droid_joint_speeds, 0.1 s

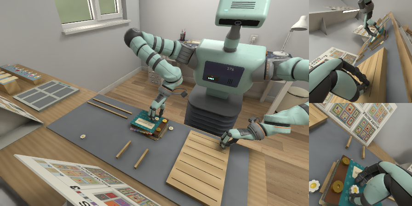R joints 117 73 -105 134 -150 94 -93, 481 -204 879, 0 0 -100, 92 -38 0, 25, tips 12 21 105, 20 58 106, 6 58 106. L joints -65 143 60 121 140 14 -50, 480 97 858, 24 -34 -91, -51 76 -41, 0, tips 12 -37 100, 20 -40 104, 3 -36 103. Torso joints 150. Base. Camera 957 35 1345, -72 -38 -58, -48 88 2

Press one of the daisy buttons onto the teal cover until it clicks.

[-0.02, -0.02, -0.01, 0.00, -0.03, -0.01, 0.03, 0.69, 0.000, 0.000, 0.000, 0.000, 0.000, 0.000, 0.000, 0.000, 0.000, 0.00, 0.00, 0.00, 0.00, 0.00, 0.00, 0.00, 1.00, 0.000, 0.000, 0.000, 0.000, 0.000, 0.000, 0.000, 0.000, 0.000, 0.000, 0.000, 0.000, 0.00]
